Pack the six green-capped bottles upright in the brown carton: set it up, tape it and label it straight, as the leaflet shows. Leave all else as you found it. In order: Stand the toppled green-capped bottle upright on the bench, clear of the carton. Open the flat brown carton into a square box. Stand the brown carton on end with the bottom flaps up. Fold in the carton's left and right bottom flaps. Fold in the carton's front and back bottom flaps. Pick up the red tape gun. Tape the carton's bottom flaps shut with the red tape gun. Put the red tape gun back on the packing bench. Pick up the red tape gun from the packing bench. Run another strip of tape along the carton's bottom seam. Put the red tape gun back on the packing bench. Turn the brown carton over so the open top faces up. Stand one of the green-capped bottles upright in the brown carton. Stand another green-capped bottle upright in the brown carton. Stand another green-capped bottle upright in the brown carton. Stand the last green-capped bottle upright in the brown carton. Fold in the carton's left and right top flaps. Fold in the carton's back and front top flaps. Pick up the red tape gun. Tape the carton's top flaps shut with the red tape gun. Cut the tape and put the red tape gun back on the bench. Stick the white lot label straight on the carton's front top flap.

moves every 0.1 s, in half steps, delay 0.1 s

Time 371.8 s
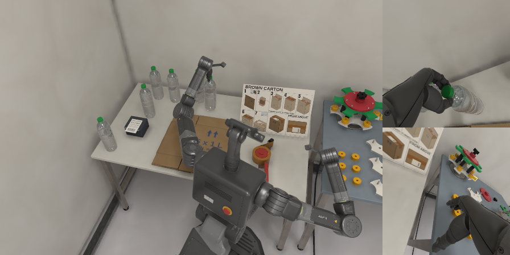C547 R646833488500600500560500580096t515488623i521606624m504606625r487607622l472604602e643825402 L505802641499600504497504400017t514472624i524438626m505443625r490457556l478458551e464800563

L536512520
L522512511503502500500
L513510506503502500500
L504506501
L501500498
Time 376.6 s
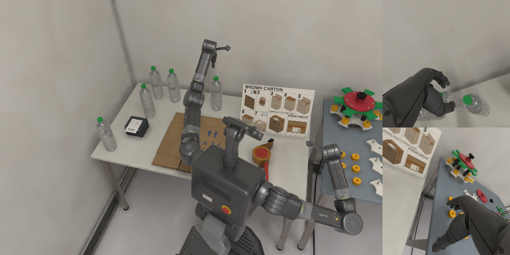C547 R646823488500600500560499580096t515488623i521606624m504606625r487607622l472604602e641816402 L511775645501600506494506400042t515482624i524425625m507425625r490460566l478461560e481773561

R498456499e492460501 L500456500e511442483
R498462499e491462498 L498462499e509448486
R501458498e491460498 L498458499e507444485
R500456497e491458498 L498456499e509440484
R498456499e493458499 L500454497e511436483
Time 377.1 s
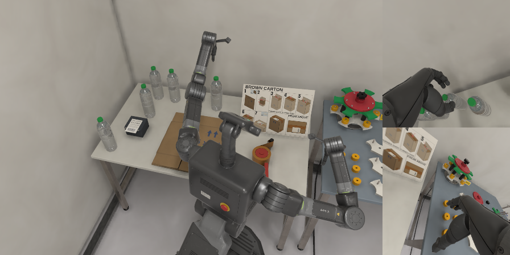C547 R646811488500600500560500580096t515488623i521606624m504606625r487607622l472604602e639805402 L511763646500600505494505400042t515482624i524425625m507425625r490460566l478461560e484757556

R498456499e493458499 L500456500e513432482
R498458499e493458499 L500458500e513430482
R498454499e494456500 L500456500e512422479
R498456499e494456500 L501456498e515416476
R501456498e494456500 L498454499e512416476
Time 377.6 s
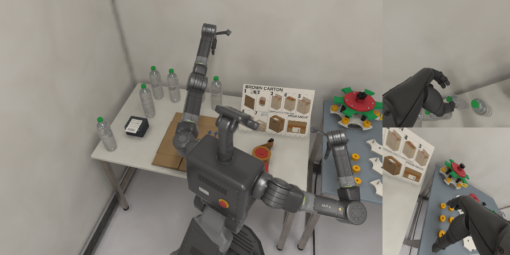C547 R646799488500600500560500580096t515488623i521606624m504606625r487607622l472604602e637793402 L511752646500600505494505400042t515482624i524425625m507425625r490460566l478461560e487738551

R501456498e494456500 L498452496e507430482
R498456499e496456502 L495444493e499444489
R497458500e494458500 L497446495501500498500e497450495
R497466500e494462498 L495456496e497458497
R498478499499500502500e496476499 L497474497e498474499
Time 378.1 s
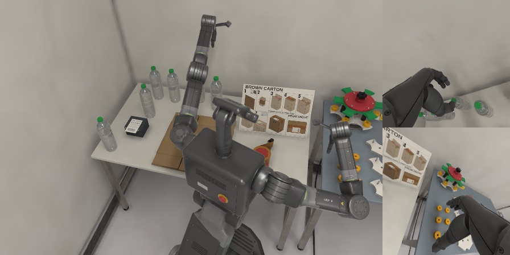C547 R646788488500600500560500580096t515488623i521606624m504606625r487607622l472604602e636781402 L511739645501600506494507400042t515482624i524425625m507425625r490460566l478461560e488720547

L498486496
R498498499500500500500
hold
hold
hold
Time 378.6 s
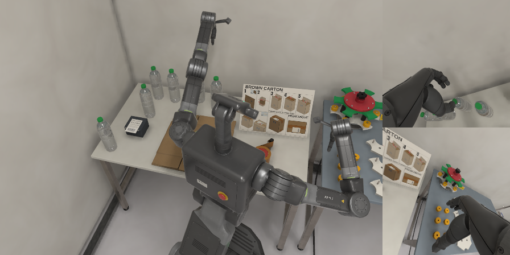C547 R646786488500600500560500580096t515488623i521606624m504606625r487607622l472604602e635778402 L511736645501600506494506400042t515482624i524425625m507425625r490460566l478461560e488716547

hold
R500496497 B495501507
B487502519
B476504534
B466505547
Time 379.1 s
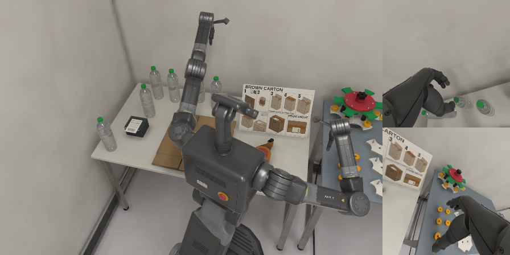C547 R644786490499600500558501582096t515488623i521606624m504606625r487607622l472604602e634778403 L505736644500600506496506400042t515482624i524425625m507425625r490460566l478461560e484716545

B459506557
B453506566
B450506571
B448506573
B449505572
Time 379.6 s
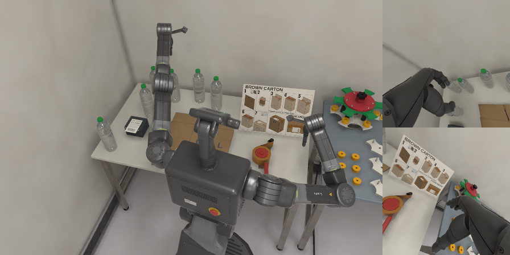C547 R613785500500600500539500592096t515488623i521606624m504606625r487607622l472604602e624778413 L443735619500600506518506402042t515482624i524425625m507425625r490460566l478461560e446716519

B452505568
B458505560
B466505549
B474504536
B484503522
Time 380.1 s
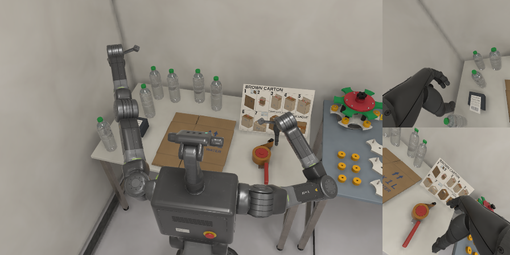C547 R579785502500600500516500599096t515488623i521606624m504606625r487607622l472604602e611778421 L386735577498600506541507409042t515482624i524425625m507425625r490460566l478461560e413716481

B494501509
hold
hold
hold
hold
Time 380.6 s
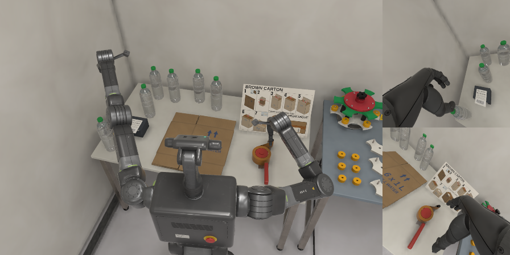C547 R574786503500600500512500599096t515488623i521606624m504606625r487607622l472604602e608778422 L379736571498600506545506411042t515482624i524425625m507425625r490460566l478461560e408716474

L495494490
hold
hold
hold
hold
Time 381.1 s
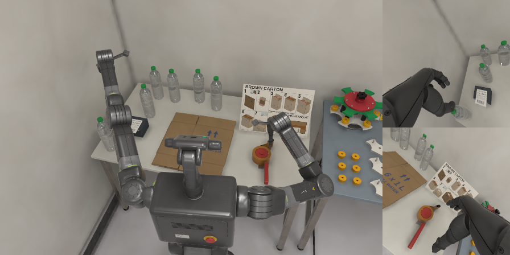C547 R574785503500600500512500599096t515488623i521606624m504606625r487607622l472604602e608778422 L378736570498600506545507411042t515482624i524425625m507425625r490460566l478461560e408716474

hold
Lt506497501i500494500m500498500
Lt530482498i501477499m500488502r500502506l500500501
Lt549461485i502455490m499463502r498491535l499499519
Lt547442467i502447480m498435486r494448553l492474542
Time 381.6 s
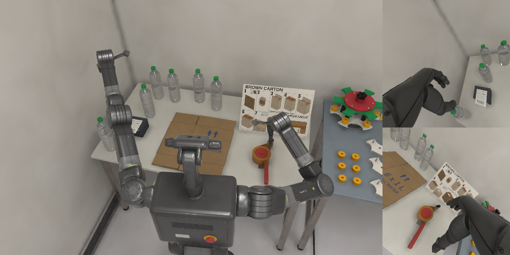C547 R574785503500600500511500599096t515488623i521606624m504606625r487607622l472604602e608778422 L378736570498600506545506411044t524479625i524418626m507422626r490460567l478461560e408716474

Lt519435455i502459478m498440479r493403531l482430534
Lt495448461m498465481r493405497l483422509
Lt486470478i500491492m499488490r498442477l486445488
Lt493489491i500493493m500492492l498480487
Lt493496499r501495495l500493493
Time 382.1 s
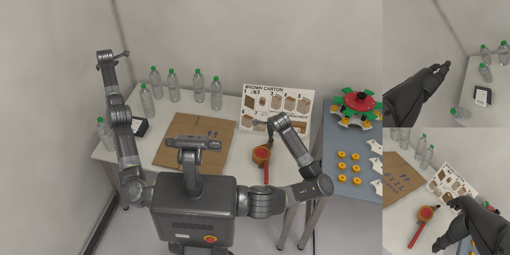C547 R574786503500600500512500599096t515488623i521606624m504606625r487607622l472604602e608778422 L378736571498600506545506411027t563400576i527362603m504353609r482361603l461386594e408716474

Rt507504501i500503499m500501500 Lr500498498l500494495
Rt537527501i501509496m500509499r500504499 Li500499498
Rt558557487i503525486m500522495r499513495l497504497 Lr500499499
Rt552583467i505531479m500539482r496528485l494509493 Ll500499499
Rt512589453i505531475m500536479r495531480l490516486 Ll500499498
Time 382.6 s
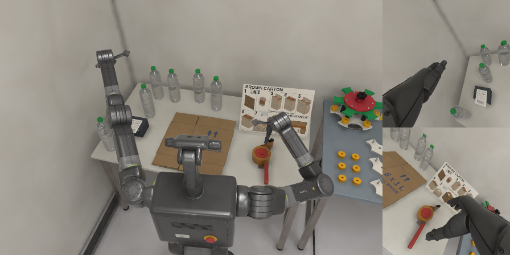C547 R574786503500600500512500599090t550510624i522614621m504616624r487611620l471605602e608778422 L378736570498600506545506411029t556396575i527357597m505347602r482356598l460377586e408716474

Rt487564463l491516485
Ri501506493m501510491r498511489l493513486
Rr500505495l497506493 Ll500499499
Rt491505499i500501499r500503497l498504495
R494498500500498500500t494503499i500501499l499502497 L507504495500502500500e488532511
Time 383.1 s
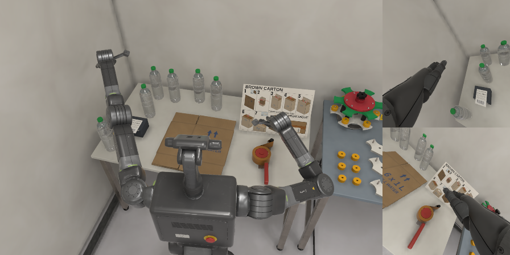C547 R574786503500600500512500599032t561601576i526641600m504653602r482643599l461621588e608778422 L378736570498600506545506411029t556396575i527357597m505347602r482355597l461378587e408716474

R488498505498496499500i500501499 L518516491497508500500l499499498e473576516
R483498511497496497500t499501499i500501498l499502497 L523528488494512500500
R481496513497496497500 L524526487494512500500
R481500510496494499500i500501499l500502497 L526526485494512500500l500499499
R481498510496494499500i500500499l500502497 L530528483494514500500
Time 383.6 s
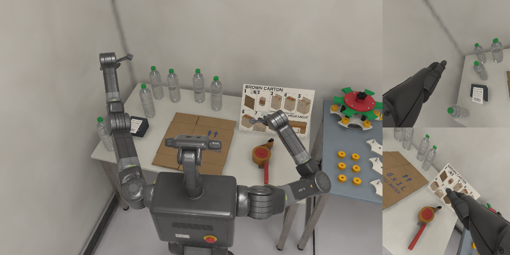C547 R571786505501600498509502600029t556604575i526641600m505653602r482645598l460621588e606778426 L383741569497600503538504408029t556396575i527357597m505347602r482355597l460378587e403731477

R470498520494490498500 L545544478493520499500l500498498
R457498529493486496500i500501498 L563564472487528500500l500498498
R448498534491484495500 L573576470484532500500
R443496533491484495500 L575578467484532500500
R441494529491484495500i500501499 L573578460486532501500
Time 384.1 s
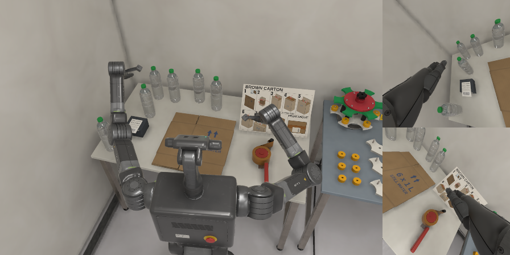C547 R562786511504600492499508600029t556604575i526642598m505653602r482645598l461621588e599777437 L396754563497600495519496402029t556396575i527357597m505347602r482355597l460376585e401749478

R441492526491484495500 L574576455486532501500
R440490525491484495500 L571576453485530503500
R439488522491484495500 L570576451485528503500
R438490521491484495500 L568578447486524501500
R438492518491484495500 L564576446487522502500
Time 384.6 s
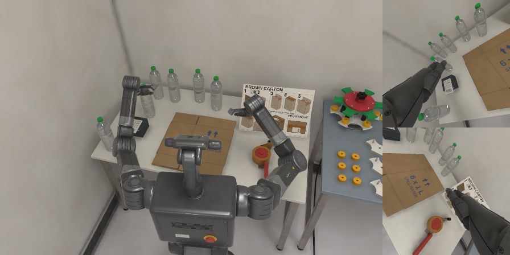C547 R546784518511598484484518597030t556604575i527643597m505653602r482645598l461621588e587773451 L415775552491598484491483402029t556396575i527357597m505347602r482355597l460376585e401768475

R437494515493484496500 L562576445487520502500
R440496512493484496500 L560574441487518502500
R441502508491484495500 L560576438487516502500
R441504508491486495500 L556574437486514504500
R442510506493486496500 L554572433486512504500
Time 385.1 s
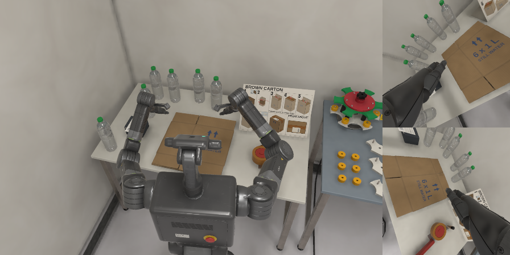C547 R530783522518596478471527592030t556604575i527643597m505653602r482645598l461621588e574769460 L431796537485596476475473407029t556396575i527357597m505347602r482355597l460376585e404785468

R444514505493486496500 L554570433487512502500e505544470
R446522502493484496500e466482516 L552570429487510502500e488532471
R448528500493484496500e477472515 L549568426487506502500e472516474
R450536500493486496500e481474513 L546564427489504501500e468508479
R452546498493488496500e477480512 L543560427489504501500e481514479
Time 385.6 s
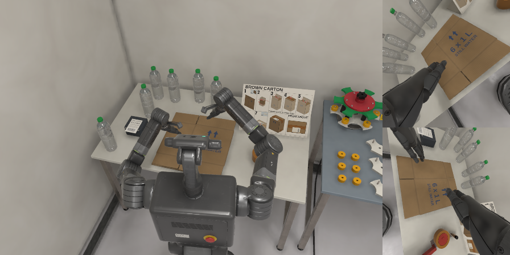C547 R515789524526593473460536585030t556604575i527643597m505653602r482645598l461621588e564764465 L445815519479592466467461414029t556396575i527357597m505347602r482355597l460376585e402795460

R456560497493488496500e472500508 L541556427489504501500e497524476
R459568496494488498500 L538548430489502501500e494518479
R461584496494488498500 L534542432490502499500e493514484
R466594497494490498500 L530538434492500501500e498520480
R468602494494490498500 L527536434492500501500e501522480
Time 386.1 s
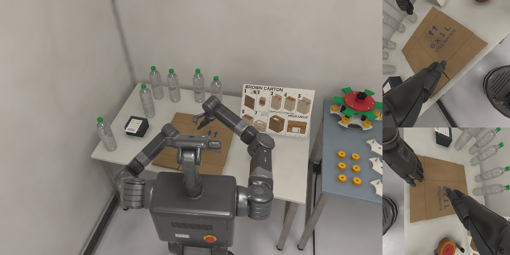C547 R504806523533590470453543577030t556604575i527643597m505653602r482645598l461621588e555766467 L455830500477588458465453419029t556396575i527357597m505347602r482355597l460376585e399799455

R468606494496490499500 L529532435492500501500e494510485
R468608494497490497500 L527532434492500501500e496508486
R468606494495490496500e448528493 L527532437492498501500e503516481
R473608495497492497500e449516496 L524538444493498499500
R479606498497494500500e445514493 L520542457494500500500
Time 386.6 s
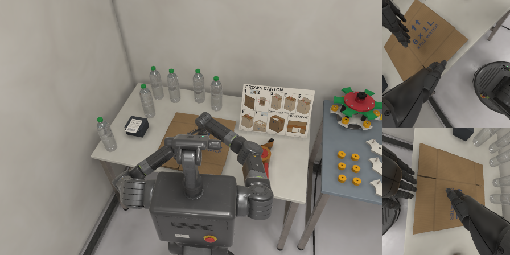C547 R495834522538587468447549570030t556604575i527643597m505653602r482645598l461621588e543776465 L462839483477584452466447423029t556396575i527357597m505347602r482355597l460376585e398804450

R491600495e451524490 L515546479
R499590492500498500500 L510548498
R509572486 L505540507
R513550482 L503528505
R517542480 L502516504
